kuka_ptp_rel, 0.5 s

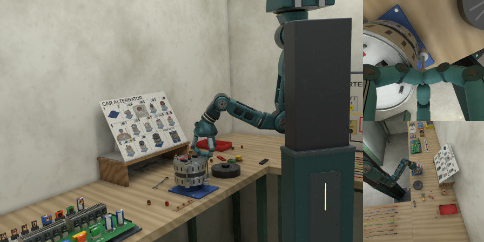R joints -81 0 119 -8 -79 -169, 150 347 130, 0 1 -100, -37 -93 -1, 5, tips 0 -9 135, 7 4 137, -14 8 136. Torso joints 821. Base. Camera -1273 674 552, 97 -16 -18, -17 -98 -6

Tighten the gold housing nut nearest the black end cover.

PTP_REL {A1 -6.04, A2 2.54, A3 -3.00, A4 -18.85, A5 -9.32, A6 27.65}
GRIP(16.2)
